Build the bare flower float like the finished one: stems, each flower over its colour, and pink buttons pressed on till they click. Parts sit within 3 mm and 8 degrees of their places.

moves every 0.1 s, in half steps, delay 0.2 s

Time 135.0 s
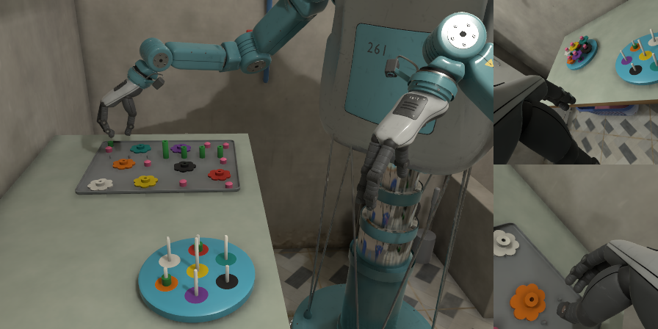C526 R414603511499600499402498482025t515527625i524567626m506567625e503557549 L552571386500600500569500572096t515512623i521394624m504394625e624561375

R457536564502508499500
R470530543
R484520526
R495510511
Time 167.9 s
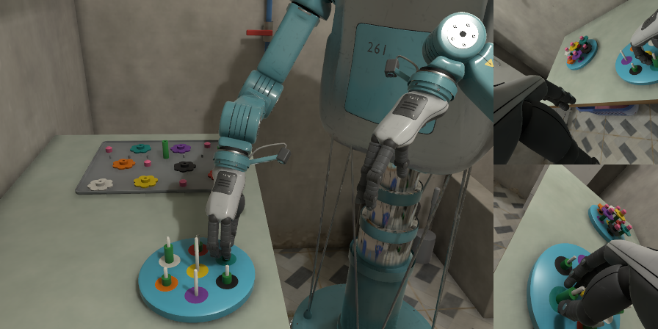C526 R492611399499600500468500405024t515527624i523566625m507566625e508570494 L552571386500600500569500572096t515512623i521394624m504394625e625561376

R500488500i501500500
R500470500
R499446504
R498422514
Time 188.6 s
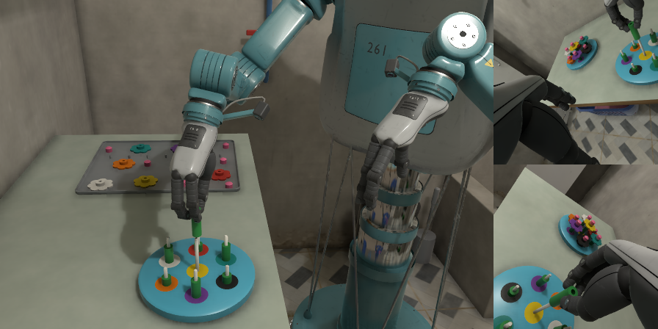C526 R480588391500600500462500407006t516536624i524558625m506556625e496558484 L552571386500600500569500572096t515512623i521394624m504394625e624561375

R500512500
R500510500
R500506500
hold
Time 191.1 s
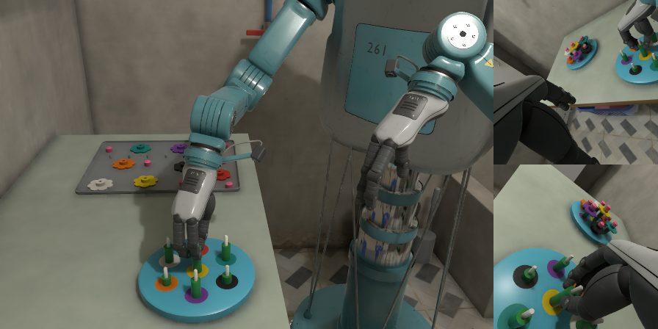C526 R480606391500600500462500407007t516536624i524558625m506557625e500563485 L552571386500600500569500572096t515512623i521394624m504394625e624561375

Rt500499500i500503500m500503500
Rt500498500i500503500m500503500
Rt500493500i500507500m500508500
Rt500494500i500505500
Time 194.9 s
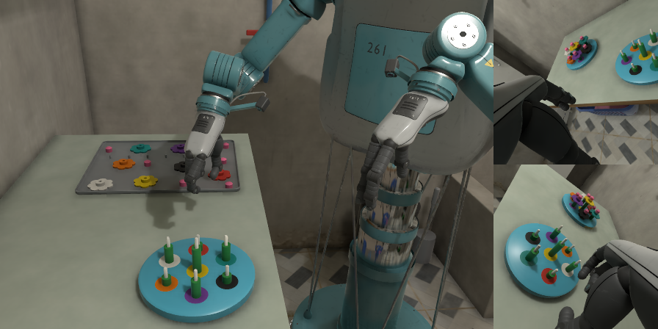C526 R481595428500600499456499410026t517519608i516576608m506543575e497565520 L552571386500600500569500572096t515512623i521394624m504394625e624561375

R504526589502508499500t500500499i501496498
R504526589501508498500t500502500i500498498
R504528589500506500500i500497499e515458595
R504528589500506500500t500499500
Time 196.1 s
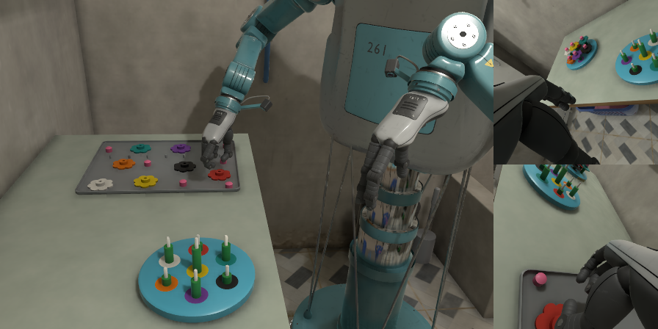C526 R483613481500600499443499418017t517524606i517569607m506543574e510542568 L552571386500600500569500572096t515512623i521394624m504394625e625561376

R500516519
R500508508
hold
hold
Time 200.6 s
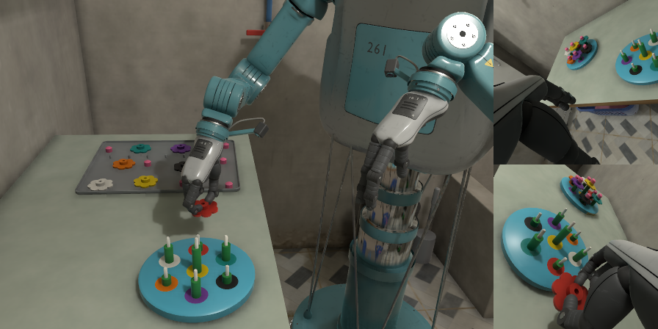C526 R479606416500600501451501413008t518531607i518562608m506545563e501568506 L552571386500600500569500572096t515512623i521394624m504394625e624561375

R496510472
hold
R501502498
hold
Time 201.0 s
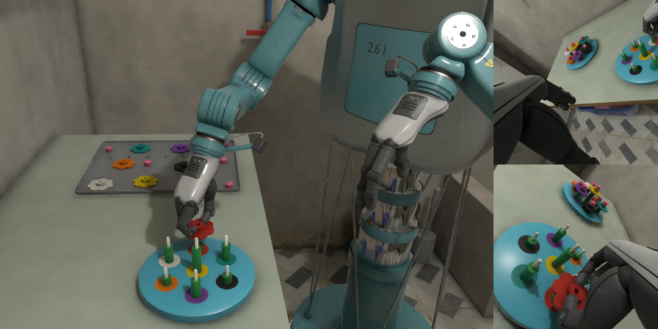C526 R478608406501600501452501412008t518531607i518562608m506545563e501567498 L552571386500600500569500572096t515512623i521394624m504394625e624561376

R500500500
hold
hold
R500500500500492500500
R499502496500478500500
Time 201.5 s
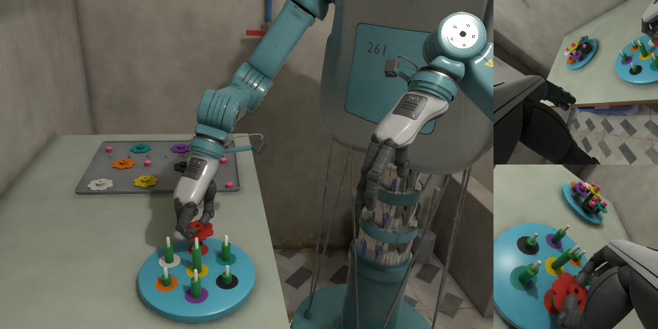C526 R478608406501600500452501412008t518531607i518562608m506545563e501568498 L552571386500600500569500572096t515512623i521394624m504394625e624561376

R499506496500476500500
R499508498
R500510500
R500510500
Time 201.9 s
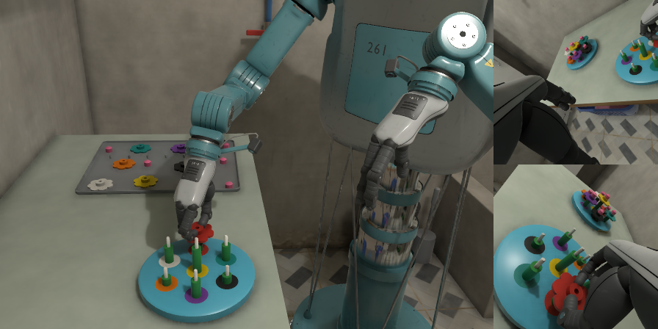C526 R478609405500600501463501407008t518531607i518562608m506545563e499566499 L552571386500600500569500572096t515512623i521394624m504394625e624561376

R500512500t498505498
R500510500
R500512500
R500512500
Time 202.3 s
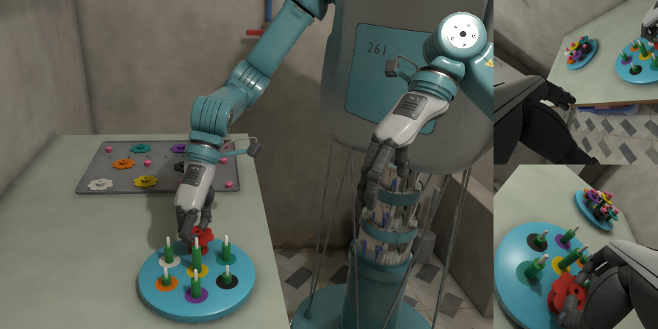C526 R478611405501600500463501407008t518531607i518562608m506545563e500566499 L552571386500600500569500572096t515512623i521394624m504394625e624561376

R500512500
R498510499
R498508499
hold
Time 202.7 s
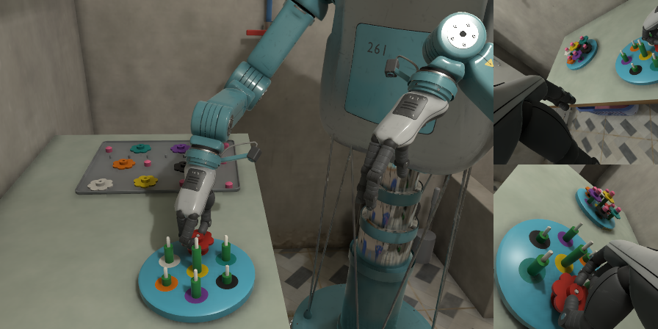C526 R478614405501600500463501407008t517531607i518562608m506545563e500567499 L552571386500600500569500572096t515512623i521394624m504394625e624561376

R500502500
hold
hold
R500502500t500502499i501496499
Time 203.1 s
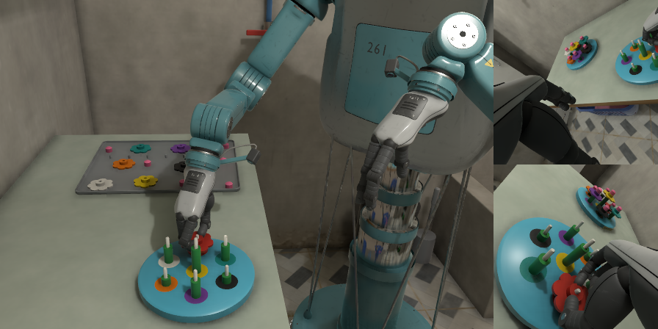C526 R478614405500600500463501407008t517531607i518562608m506545563e501567499 L552571386500600500569500572096t515512623i521394624m504394625e624561375

Rt501500500i500499500
Rt500499500i500501500
Rt500498500i500502500
Rt499497500i500502500
Rt499497500i499503499
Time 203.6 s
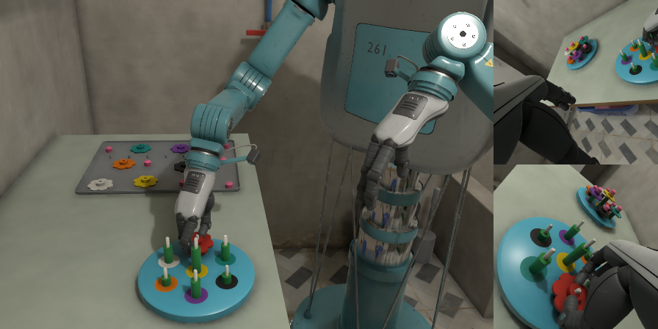C526 R478615405500600500463501407009t517530607i518563609m506545563e501567499 L552571386500600500569500572096t515512623i521394624m504394625e624561376

Rt499494500i499507499m500499504
Rm500499507
Rt501497500m500499508
Ri500501500m500500506
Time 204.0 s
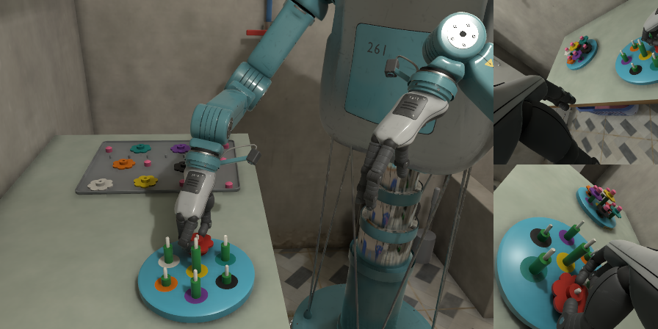C526 R478615405500600500463501407016t516525607i517568608m506544565e501567499 L552571386500600500569500572096t515512623i521394624m504394625e624561376

R500490500m500500504
R501472502m500500503
R494466525500502500500
R486472565500506500500
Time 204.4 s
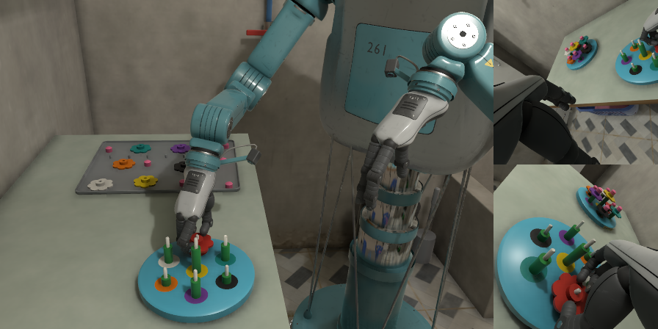C526 R478614405501600500463501407019t517523607i517571608m506543572e500567499 L552571386500600500569500572096t515512623i521394624m504394625e624561376

R481486597500512500500
R480494607500516500500
R480500607500518500500
R480502607500520500500
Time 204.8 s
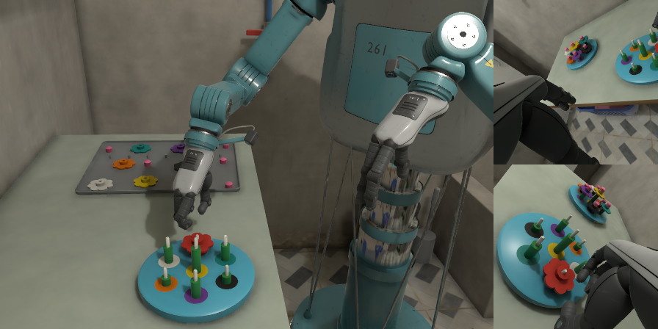C526 R475608420500600500457500410019t517523607i517571608m506543574e499567516 L552571386500600500569500572096t515512623i521394624m504394625e624561376

R479504609500520500500
R479506609500518500500
R477508608500518500500
R478510606501520498500
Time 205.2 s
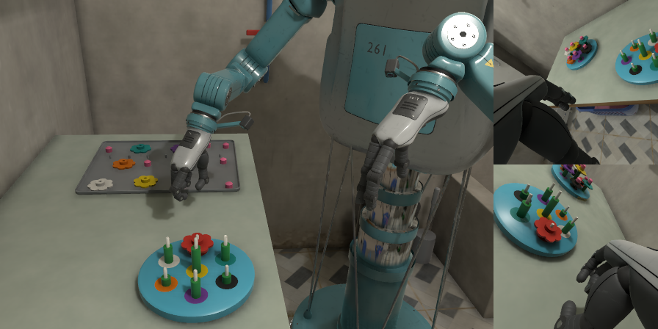C526 R471609443500600500445500416019t517523607i517571608m506543574e501562537 L552571386500600500569500572096t515512623i521394624m504394625e625561376

R480510607502520499500
R480512607502518501500
R478514606500518500500
R478516606500520500500e525444568
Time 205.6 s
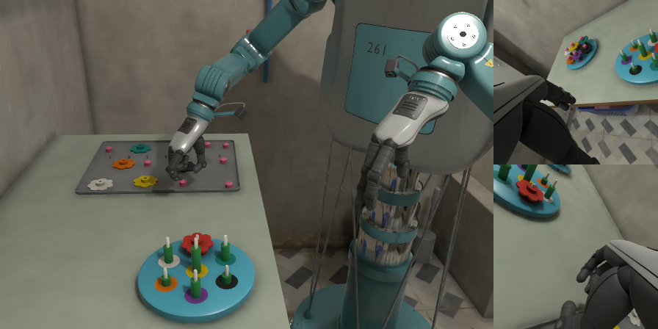C526 R467610466500600500434500425019t517523607i517571608m506543574e505553556 L552571386500600500569500572096t515512623i521394624m504394625e625561376

R481518603502518501500e529452557
R482520595502514501500e530460547
R485520577502510501500
R491520551
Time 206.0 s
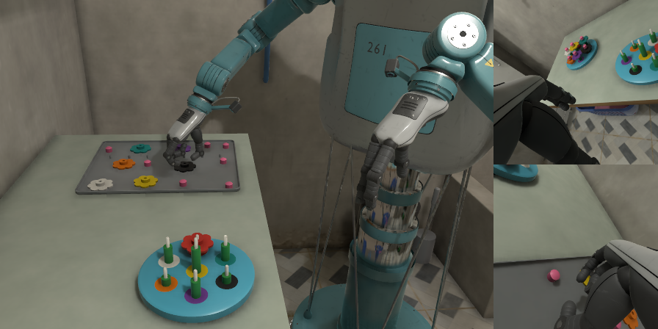C526 R462614488500600499425500434019t517523607i517571608m506543574e511542568 L552571386500600500569500572096t515512623i521394624m504394625e625561376

R496516528
hold
R499502502
hold
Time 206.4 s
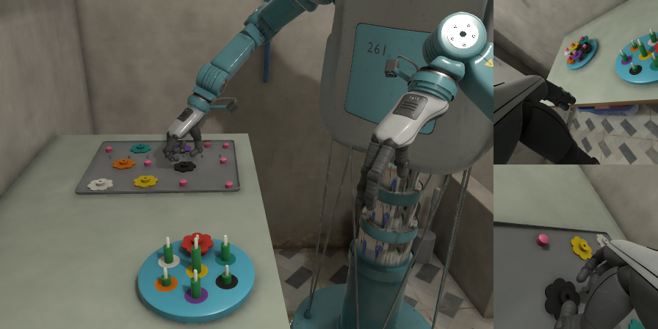C526 R460617498500600500423500437019t517523607i517571608m506543574e513540571 L552571386500600500569500572096t515512623i521394624m504394625e624561375

hold
R501508498
R501516498
R501522498
R500522500
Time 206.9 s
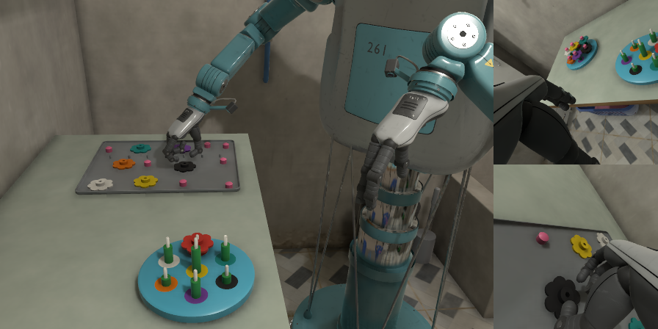C526 R460618498500600500423500437019t517523607i517571608m506543574e513541570 L552571386500600500569500572096t515512623i521394624m504394625e624561376

R500516500
R500510500
hold
hold
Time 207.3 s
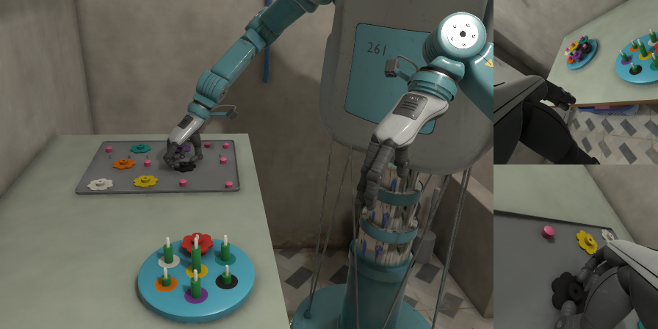C526 R460622498500600500423500437019t517523607i517571608m506543574e513543569 L552571386500600500569500572096t515512623i521394624m504394625e624561376

Rt500503499i500497500
Rt500505499i500495500
Rt500505500
Ri500495500
Ri500496500
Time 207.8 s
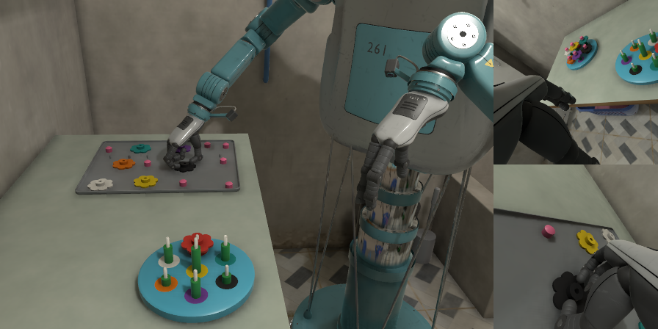C526 R460622498500600500423500437014t517526606i517567607m506543574e513543569 L552571386500600500569500572096t515512623i521394624m504394625e624561376

Rt500502500i500495501
R500502500t500502500i500495501
Rt500498500
Ri501495500
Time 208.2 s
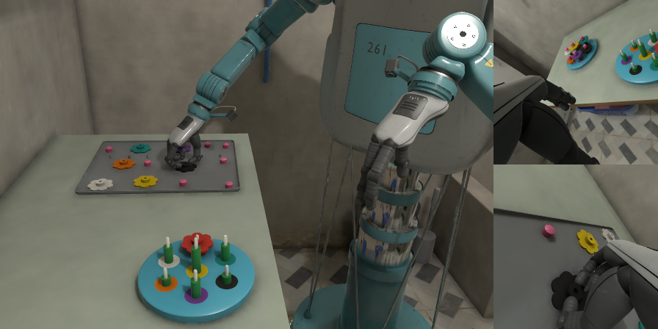C526 R460622498500600500423500437009t517529607i518563608m506543574e513543569 L552571386500600500569500572096t515512623i521394624m504394625e624561376

Ri501494499
Rt500502499i500499499
Rt500505499i500499499m500500499
Rt501507497i501497498m500500497
Rt501506498
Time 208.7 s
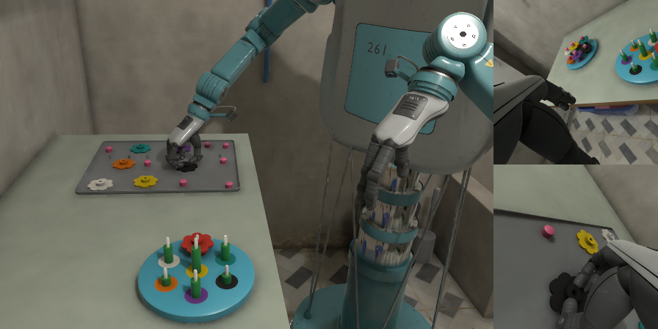C526 R460622498500600500423500437009t517527607i518559608m506543574e514543569 L552571386500600500569500572096t515512623i521394624m504394625e624561376

R498500499i501495498m500500497
R501492496m500500497
R504480489m500500497
R509466463500496500500t499501499i500495498m500500497
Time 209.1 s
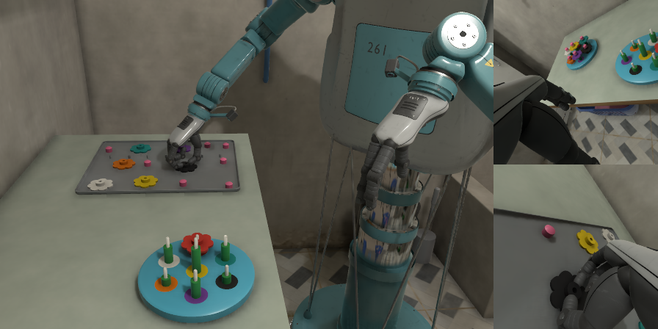C526 R460622498500600500423500437007t518530607i519561608m506543571e514543569 L552571386500600500569500572096t515512623i521394624m504394625e624561376

R517458436500492500500t499500499i500497498m500500497
R524458413500488500500
R528464400500486500500m500501499
R530468394498484499500i501496498
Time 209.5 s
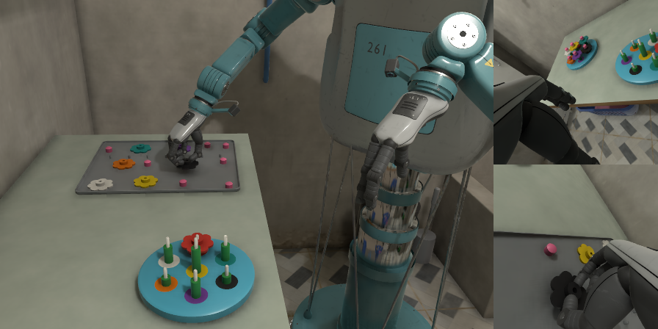C526 R463615488500600500425500434007t518530607i518561608m506543567e510545566 L552571386500600500569500572096t515512623i521394624m504394625e624561376

R531472392498484499500t500502499m500501499
R531476392500482500500i501495498m500501498
R531478392500482500500t499501499i500497499m500500499
R531478392498482499500
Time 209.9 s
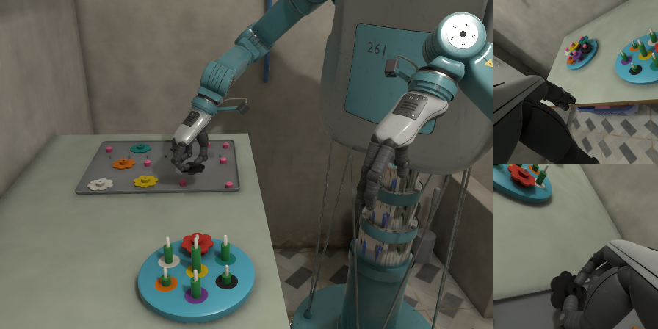C526 R470609465500600500433500426008t518530606i518561608m506544566e504556552 L552571386500600500569500572096t515512623i521394624m504394625e624561375

R531480392498484499500m500499501
R529484392500484500500m500500502
R529486390500482500500
R531486390498482499500
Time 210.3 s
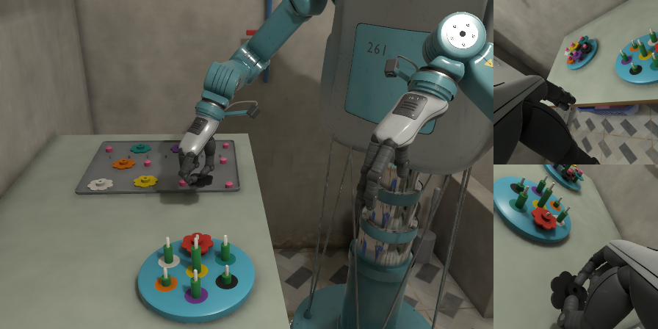C526 R475605445500600500442500419008t517530606i518561608m506544565e501563537 L552571386500600500569500572096t515512623i521394624m504394625e624561375

R533488393498484499500
R533492393500484500500i501496498
R531494390500482500500
R531500390498482499500t501501499m500500499
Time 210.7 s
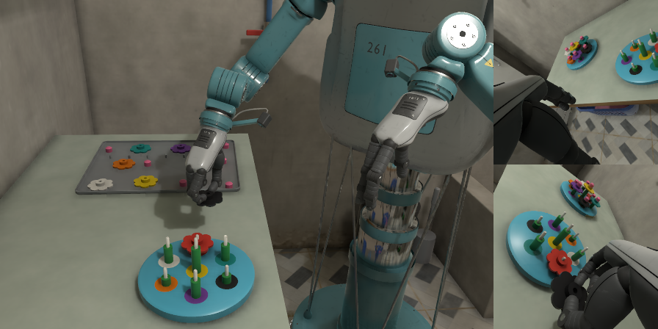C526 R482602422500600500453500412008t517530606i518561608m506544567e500568515 L552571386500600500569500572096t515512623i521394624m504394625e624561375

R531506392498484499500t501502499i501495498m500500498
R528514400498488499500
R524522413498492501500t500503499i501494498m500500498
R516530442498496501500t499504498i501494497m500500498
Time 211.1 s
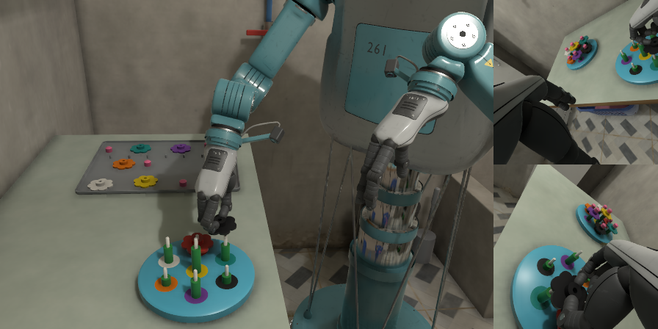C526 R489602396501600500465501406008t518530606i518561608m506545565e503565488 L552571386500600500569500572096t515512623i521394624m504394625e624561375

R509530471
R503520490
R501508498500500500500t500501499i501495498
Rt499499499i500497498m500500501
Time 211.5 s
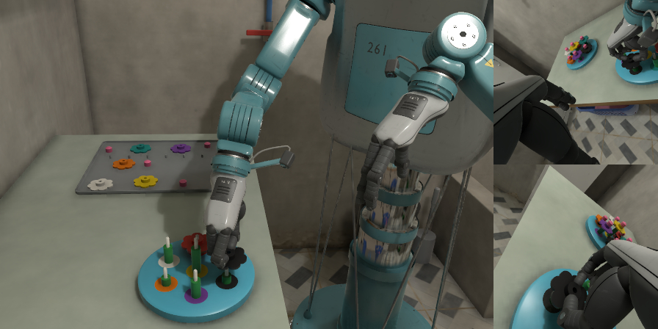C526 R493607385500600500468500405007t518531607i518561608m507545563e506564481 L552571386500600500569500572096t515512623i521394624m504394625e624561375

Ri500496498m500500502
hold
Rm500500502
hold
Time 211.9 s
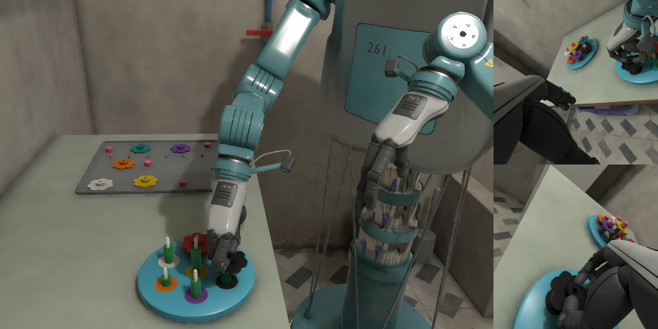C526 R493608385500600500468500405009t517529606i518561608m507544565e506564480 L552571386500600500569500572096t515512623i521394624m504394625e624561376

R496502499
R492502498
R492506498
R496508499
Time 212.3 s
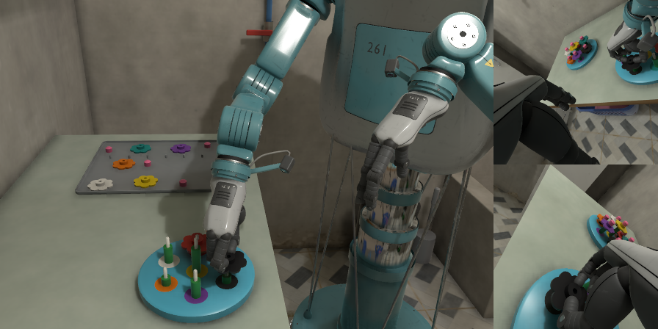C526 R492609385500600500468500405009t517529606i518561608m506544566e506564480 L552571386500600500569500572096t515512623i521394624m504394625e624561376

R500510500
R502512501
R500512500
R500512500
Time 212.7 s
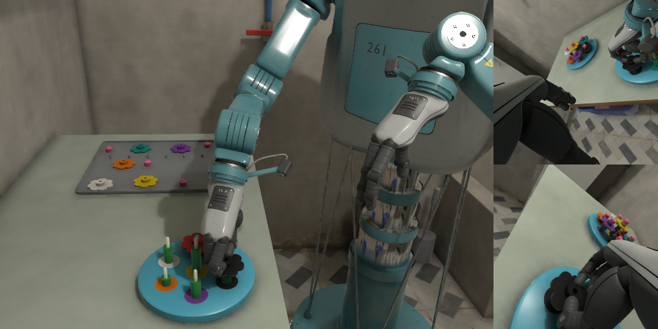C526 R491610384500600500468500405009t517529606i518561608m506544566e506564480 L552571386500600500569500572096t515512623i521394624m504394625e624561376

R500510500
R500510500
R500512500
R500512500
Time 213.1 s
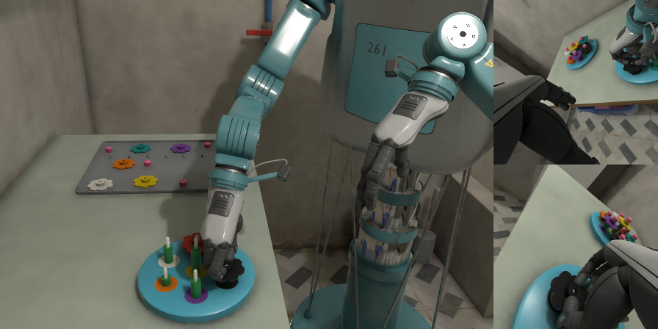C526 R492613384500600500468500405009t517529606i518560608m506544566e507564480 L552571386500600500569500572096t515512623i521394624m504394625e624561376

hold
hold
hold
Rt500501500i500499500
R499502502t501500500i500499500
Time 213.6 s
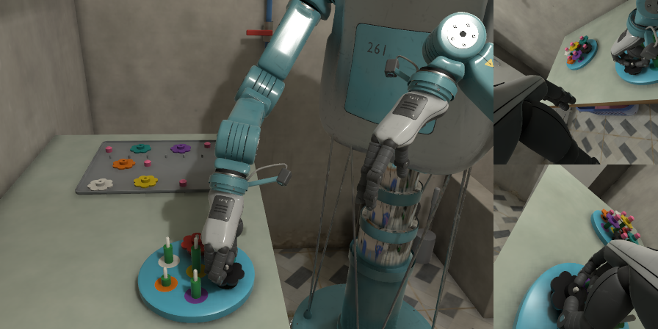C526 R492615384500600500468500405009t517529606i518560608m506544566e507565480 L552571386500600500569500572096t515512623i521394624m504394625e624561376

Rt500499500i500501500
Rt500498500i500502500
R500500500t499497500i500502500
Rt499497500i500503500
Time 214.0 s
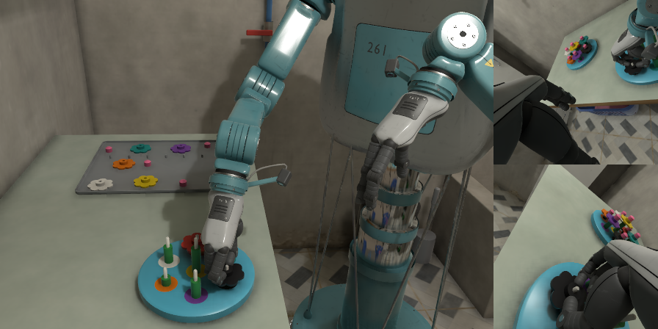C526 R492615385500600500468500405010t518528606i518562608m506544566e507565480 L552571386500600500569500572096t515512623i521394624m504394625e624561376

Rt499495500i499508500m500499503
Rt500497500m500499505
Rt500499500m500500506
Rm500500505
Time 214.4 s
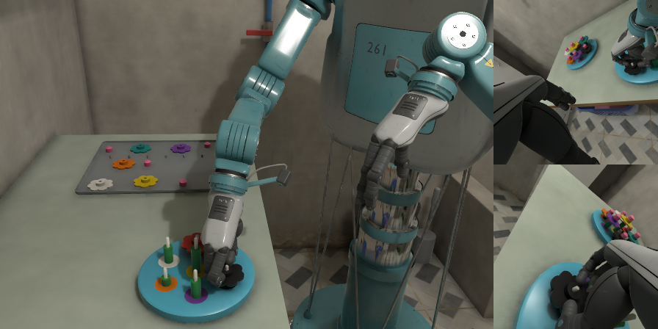C526 R491615385500600500468500405018t516523606i517569608m506544569e507565480 L552571386500600500569500572096t515512623i521394624m504394625e624561376

R500490500
R500470500
R492450514500502500500m500500501
R476436539500504500500
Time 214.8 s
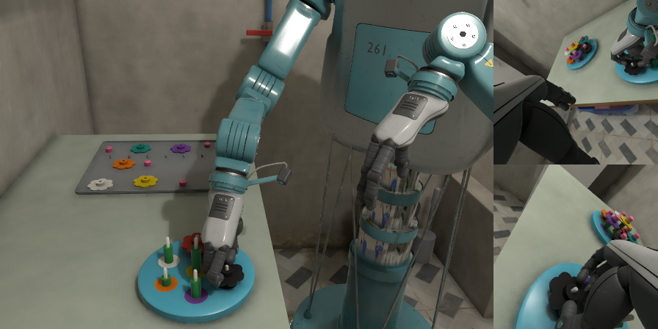C526 R492613385500600500468500405019t517523606i517570608m506543573e507565480 L552571386500600500569500572096t515512623i521394624m504394625e624561376

R460440563500508500500
R450454581501512498500e460500569
R443470589501514498500
R442482593500516500500
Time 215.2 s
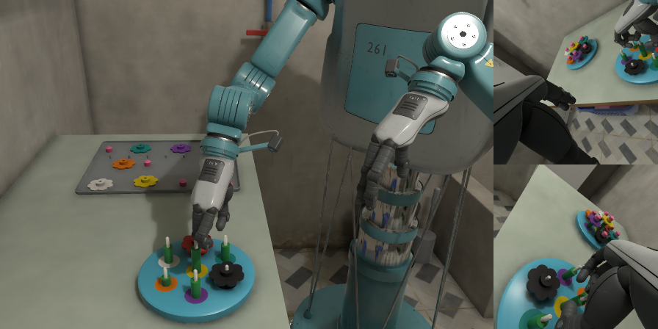C526 R486601394500600499464499407019t517523606i517570608m506543574e502565487 L552571386500600500569500572096t515512623i521394624m504394625e624561375

R442490593500516500500
R440494595502516501500
R440496595502516499500
R440500593501516498500
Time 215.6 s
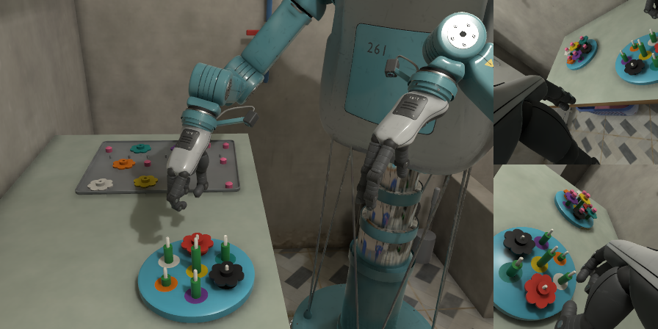C526 R473597414500600499454499411019t517523606i517570608m506544574e496565504 L552571386500600500569500572096t515512623i521394624m504394625e624561375

R442502593500516500500
R442506595500516500500
R440508595500516500500
R440510593502516501500
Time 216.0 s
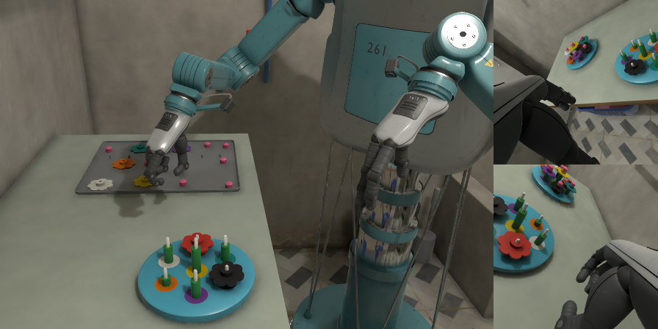C526 R459597437500600499442499418019t517523606i517570608m506544574e493561526 L552571386500600500569500572096t515512623i521394624m504394625e624561375

R442512593502516501500
R442514593500516500500
R442514593500514500500
R442516593500514500500
